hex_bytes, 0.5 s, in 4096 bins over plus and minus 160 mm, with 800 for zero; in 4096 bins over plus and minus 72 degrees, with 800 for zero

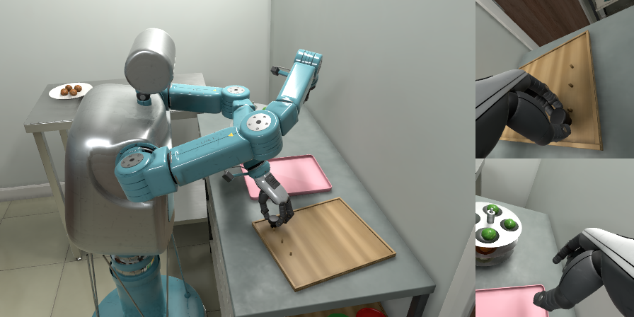R 179 561 1178, -19 98 9, 43 0 90, 37, tips 15 11 125, 15 82 125, 6 43 74. L 88 757 868, 0 100 0, -81 0 58, 24, tips 15 -26 124, 21 -65 125, 4 -65 125. Base. Camera 793, -1 54 84, 100 2 0

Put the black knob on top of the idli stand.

8008008008008008009D1800800800800800800800800800800802711800800800E6D7FF82A8048087E68007FE7F4800800800800
